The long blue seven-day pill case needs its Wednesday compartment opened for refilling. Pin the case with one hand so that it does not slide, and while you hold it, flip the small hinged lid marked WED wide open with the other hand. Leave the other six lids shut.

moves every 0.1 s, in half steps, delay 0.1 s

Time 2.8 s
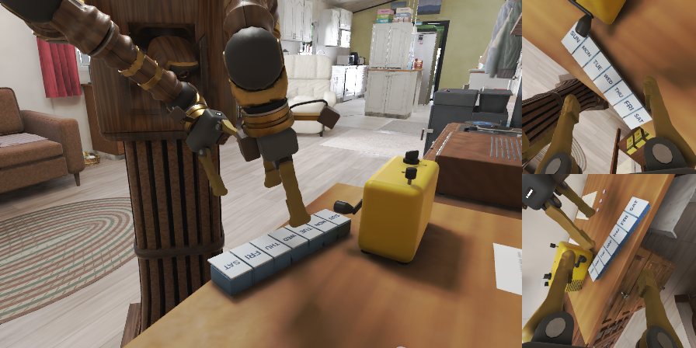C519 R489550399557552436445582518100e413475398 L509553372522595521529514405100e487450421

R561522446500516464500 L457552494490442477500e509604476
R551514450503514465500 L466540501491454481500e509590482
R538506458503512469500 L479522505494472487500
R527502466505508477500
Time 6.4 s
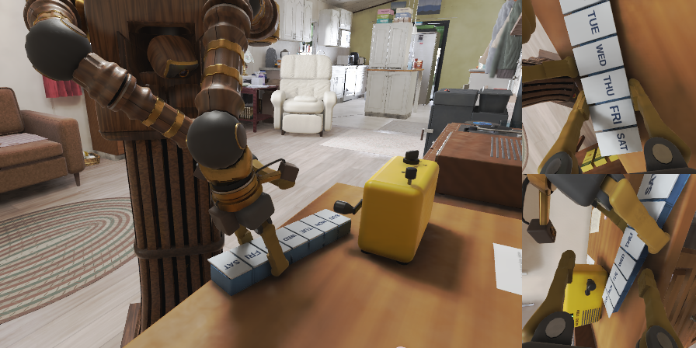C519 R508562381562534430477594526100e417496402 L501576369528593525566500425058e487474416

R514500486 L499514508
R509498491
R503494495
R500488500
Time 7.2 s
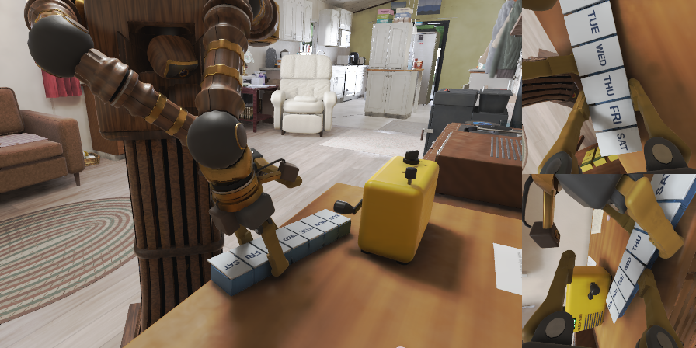C519 R510560379562534430477594525100e418495402 L501576369528593525566500425058e487474416

R507470493
R516464483
R522460474
R529458467
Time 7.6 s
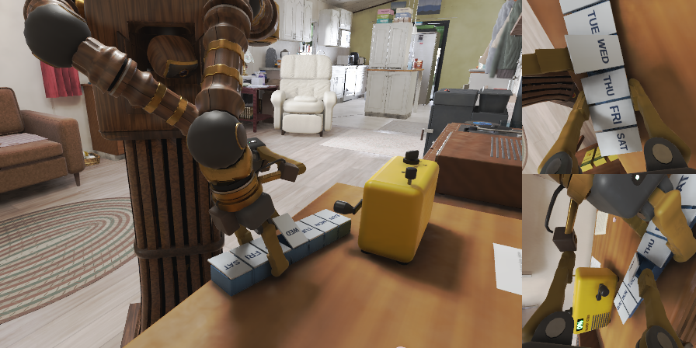C519 R511555377562534430477594525100e418491401 L501576369528593525566500425058e487474416

R533458465
R535468464
R533478465
R526490470
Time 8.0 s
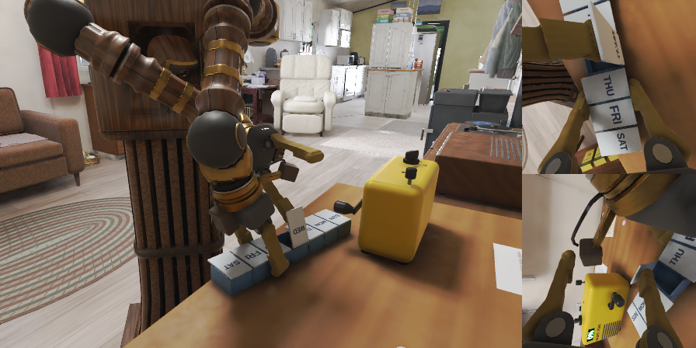C519 R517548371562534430477594525100e420487402 L501576369528593525566500425058e487474416

R519494479
R510498488
hold
R493500507 L499508508
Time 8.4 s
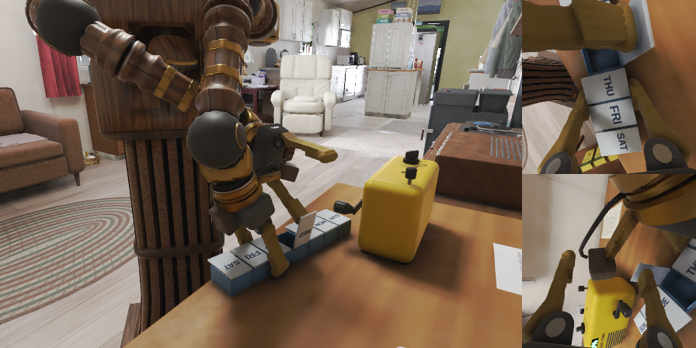C519 R521547367562534430477594525100e422487403 L501576369528593524566500425058e487474416

R483500519 L499502508
R471496533 L499500508
R462492544 L499498508500500500529
R457486551
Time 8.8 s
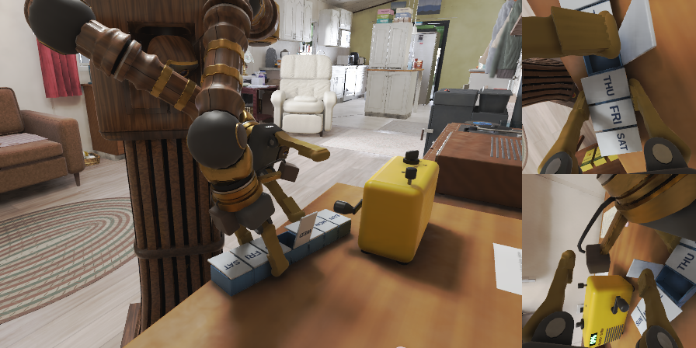C519 R518547370562534430477594526100e421486402 L501576369528593525566500425058e487474416

R455480551 L499496508
R456478553
R455474551 L497492507
R455474551 L497478507
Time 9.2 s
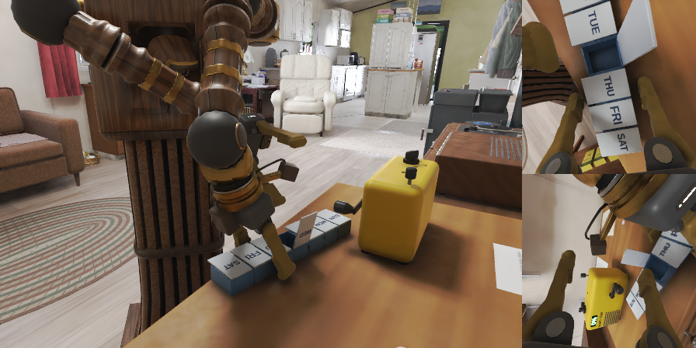C519 R510544379562534430477594526100e417483400 L501576369528593525566500425087e487473416

R457472549 L497458505
R464476544 L492430499
R473480534 L485408494500500500512
R483488521 L478394489e509480503
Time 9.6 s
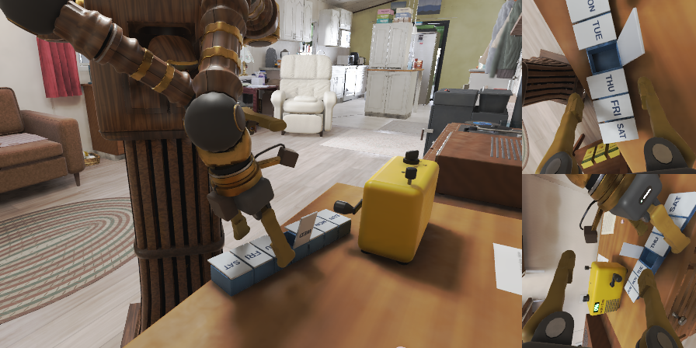C519 R504540386563534430477594526100e414479398 L501570368528593525566500425087e487469417

L474394486e518490499
L478410487
L482432489
L489460496
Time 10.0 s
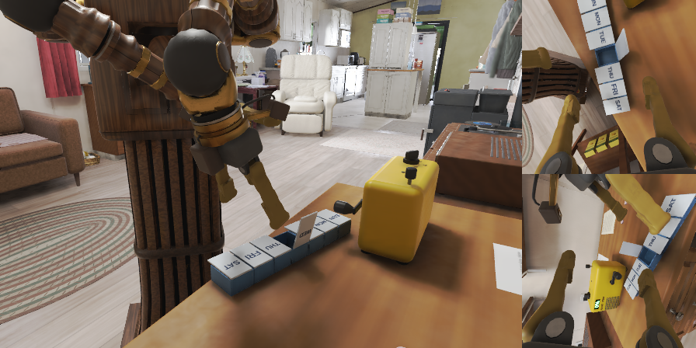C519 R502538388562534430477594526100e413478398 L497552365528593524566500425099e487458419

L492480501
hold
hold
hold
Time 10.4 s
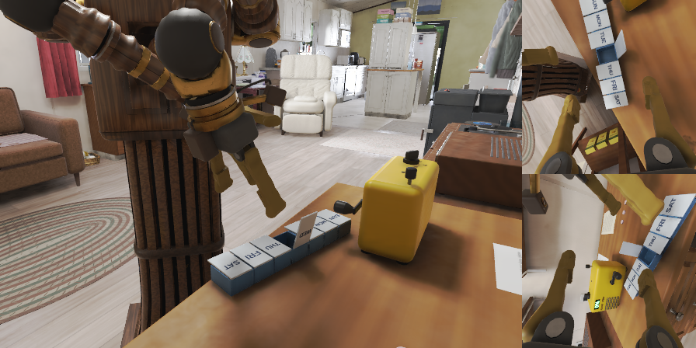C519 R502538388562534430477594525100e413478398 L496548364528593525567500425099e486457419

hold
hold
hold
hold
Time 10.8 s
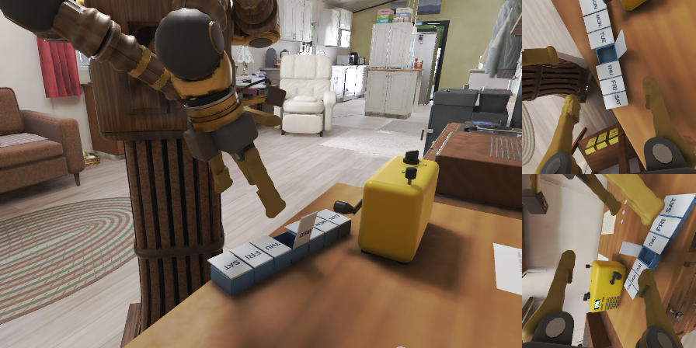C519 R502538388562534430477594525100e413478398 L495548364528593525567500425099e486457419

hold
hold
hold
hold
